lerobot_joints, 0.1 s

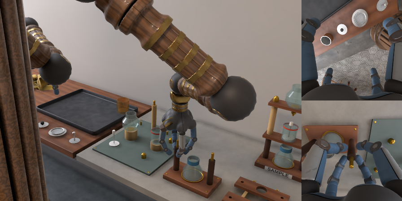R joints 86 55 -120 109 47 -78 8, 479 -379 874, 0 0 -100, 87 49 0, 33, tips 0 -28 176, 29 1 182, 0 25 178, -32 0 183. L joints -54 43 94 112 -44 -103 36, 560 331 995, 0 0 -100, 0 -100 0, 195, tips 0 110 179, 110 0 179, 0 -110 179, -110 0 179. Torso joints 564. Base. Camera -626 -664 1592, 86 31 -41, 35 -94 2
{"right_j1.pos": 86.3, "right_j2.pos": 55.3, "right_j3.pos": -120.0, "right_j4.pos": 109.1, "right_j5.pos": 46.5, "right_j6.pos": -78.2, "right_j7.pos": 7.9, "right_grip.pos": 17, "right_thumb_x.pos": 0.0, "right_thumb_y.pos": -27.9, "right_thumb_z.pos": 176.5, "right_index_x.pos": 29.3, "right_index_y.pos": 0.6, "right_index_z.pos": 181.9, "right_middle_x.pos": 0.3, "right_middle_y.pos": 24.5, "right_middle_z.pos": 177.9, "right_ring_x.pos": -31.6, "right_ring_y.pos": -0.3, "right_ring_z.pos": 182.5, "left_j1.pos": -53.9, "left_j2.pos": 42.8, "left_j3.pos": 93.6, "left_j4.pos": 111.8, "left_j5.pos": -44.2, "left_j6.pos": -103.4, "left_j7.pos": 36.3, "left_grip.pos": 100, "left_thumb_x.pos": 0.0, "left_thumb_y.pos": 109.7, "left_thumb_z.pos": 178.8, "left_index_x.pos": 109.8, "left_index_y.pos": 0.0, "left_index_z.pos": 178.8, "left_middle_x.pos": 0.0, "left_middle_y.pos": -109.8, "left_middle_z.pos": 178.8, "left_ring_x.pos": -109.8, "left_ring_y.pos": 0.0, "left_ring_z.pos": 178.8, "t1.pos": 564.0, "forward.pos": 0.0, "left.pos": 0.0, "turn_left.pos": 0.0}

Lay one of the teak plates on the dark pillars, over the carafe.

{"right_j1.pos": 86.2, "right_j2.pos": 55.3, "right_j3.pos": -120.0, "right_j4.pos": 109.1, "right_j5.pos": 46.5, "right_j6.pos": -78.2, "right_j7.pos": 7.9, "right_grip.pos": 25, "right_thumb_x.pos": 0.0, "right_thumb_y.pos": -40.9, "right_thumb_z.pos": 177.5, "right_index_x.pos": 44.3, "right_index_y.pos": 0.6, "right_index_z.pos": 185.9, "right_middle_x.pos": 0.3, "right_middle_y.pos": 30.5, "right_middle_z.pos": 177.9, "right_ring_x.pos": -46.6, "right_ring_y.pos": -0.3, "right_ring_z.pos": 186.5, "left_j1.pos": -53.9, "left_j2.pos": 42.8, "left_j3.pos": 93.6, "left_j4.pos": 111.7, "left_j5.pos": -44.2, "left_j6.pos": -103.4, "left_j7.pos": 36.3, "left_grip.pos": 100, "left_thumb_x.pos": 0.0, "left_thumb_y.pos": 109.7, "left_thumb_z.pos": 178.8, "left_index_x.pos": 109.8, "left_index_y.pos": 0.0, "left_index_z.pos": 178.8, "left_middle_x.pos": 0.0, "left_middle_y.pos": -109.8, "left_middle_z.pos": 178.8, "left_ring_x.pos": -109.8, "left_ring_y.pos": 0.0, "left_ring_z.pos": 178.8, "t1.pos": 564.1, "forward.pos": 0.0, "left.pos": 0.0, "turn_left.pos": 0.0}
